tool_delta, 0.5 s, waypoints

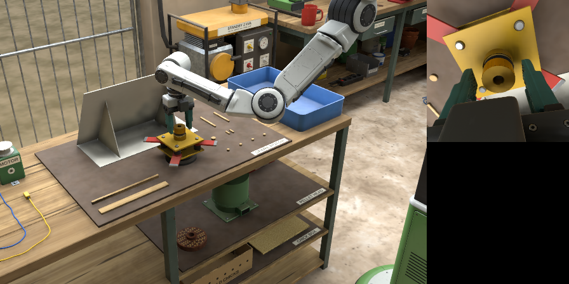R -123 771 1438, 0 100 0, -86 0 -50, 60. Base. Camera 903, 0 50 87, 100 1 0

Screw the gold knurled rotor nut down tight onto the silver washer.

R500500500500500500468 B500500500
